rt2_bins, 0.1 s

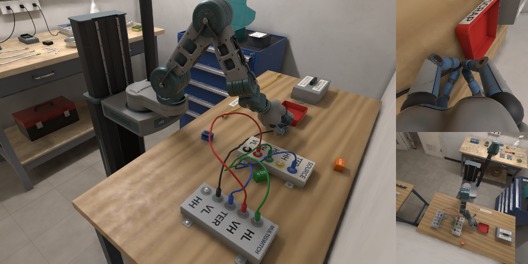R 576 288 25, 34 69 -64, 83 9 55, 14, tips 0 -20 157, 13 0 157, 0 13 157, -20 0 157. Base. Camera 817 -604 583, -49 64 -58, 78 62 2

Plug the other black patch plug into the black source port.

0 128 128 128 128 128 128 237 128 128 128 127 128 128 128 127 128 128 128 128 128 128 128
